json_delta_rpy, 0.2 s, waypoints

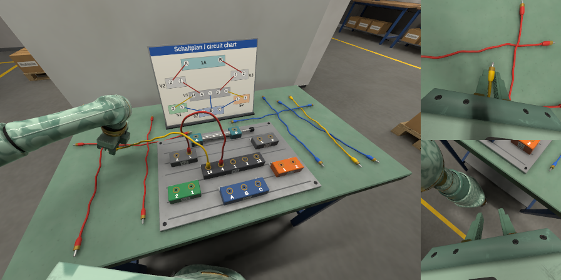R 214 -418 180, 15 41 -90, 94 -34 1, 34. L 458 404 59, -1 44 -90, 100 3 0, 13. Base. Head 6 47. Camera 143 9 498, 67 7 -74, 11 -99 0

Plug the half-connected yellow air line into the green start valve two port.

{"right": {"position": {"x": 0.2, "y": -0.3, "z": -0.2}}, "left": {"position": {"x": -8.5, "y": -21.7, "z": 32.6}, "rotation": {"roll": -8.1, "pitch": -0.2, "yaw": -1.5}, "grip": 0.00}, "base": {"forward": 0.1, "left": 0.0, "turn_left": 0.0}}
